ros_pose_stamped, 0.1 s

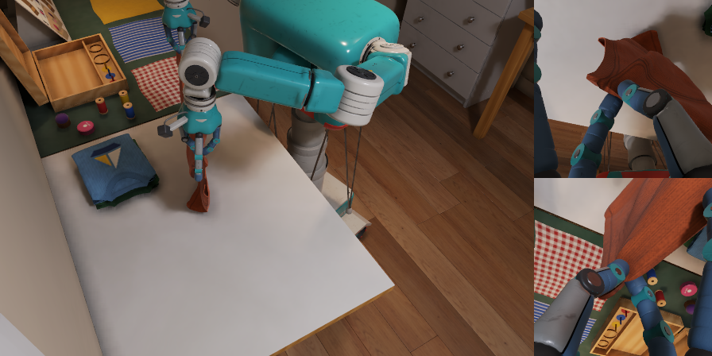R 354 -156 294, -1 0 -100, 82 -58 -1, 0, tips 0 -3 125, 75 0 122, 0 11 126, -83 0 119. L 555 162 294, 9 -7 -99, 76 -64 11, 0, tips 0 4 125, 76 0 122, 0 -10 125, -75 0 122. Base. Camera 915 739 982, -45 -47 -76, -72 69 0
right_pose: {position: {x: 0.3536, y: -0.1560, z: 0.2937}, orientation: {x: -0.888, y: -0.460, z: 0.002, w: 0.003}}
right_gripper: {position: 0.0000}
right_thumb: {thumb_x: 0.0000, thumb_y: -0.0026, thumb_z: 0.1246}
right_index: {index_x: 0.0754, index_y: 0.0000, index_z: 0.1222}
right_middle: {middle_x: 0.0000, middle_y: 0.0107, middle_z: 0.1265}
right_ring: {ring_x: -0.0828, ring_y: 0.0000, ring_z: 0.1190}
left_pose: {position: {x: 0.5545, y: 0.1623, z: 0.2942}, orientation: {x: 0.904, y: 0.424, z: 0.025, w: 0.051}}
left_gripper: {position: 0.0003}
left_thumb: {thumb_x: 0.0000, thumb_y: 0.0039, thumb_z: 0.1250}
left_index: {index_x: 0.0757, index_y: 0.0000, index_z: 0.1218}
left_middle: {middle_x: 0.0000, middle_y: -0.0098, middle_z: 0.1249}
left_ring: {ring_x: -0.0751, ring_y: 0.0000, ring_z: 0.1222}
base: {forward: 0.0000, left: 0.0000, turn_left: 0.000}

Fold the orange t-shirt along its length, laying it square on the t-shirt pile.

right_pose: {position: {x: 0.3351, y: -0.1428, z: 0.2734}, orientation: {x: -0.888, y: -0.460, z: 0.010, w: 0.014}}
right_thumb: {thumb_x: 0.0000, thumb_y: 0.0091, thumb_z: 0.1179}
right_index: {index_x: 0.0760, index_y: 0.0000, index_z: 0.1217}
right_middle: {middle_x: 0.0000, middle_y: -0.0094, middle_z: 0.1151}
right_ring: {ring_x: -0.0847, ring_y: 0.0000, ring_z: 0.1174}
left_pose: {position: {x: 0.5365, y: 0.1749, z: 0.2746}, orientation: {x: 0.905, y: 0.424, z: 0.012, w: 0.028}}
left_gripper: {position: 0.0000}
left_thumb: {thumb_x: 0.0000, thumb_y: -0.0086, thumb_z: 0.1181}
left_index: {index_x: 0.0759, index_y: 0.0000, index_z: 0.1216}
left_middle: {middle_x: 0.0000, middle_y: 0.0068, middle_z: 0.1160}
left_ring: {ring_x: -0.0750, ring_y: 0.0000, ring_z: 0.1222}
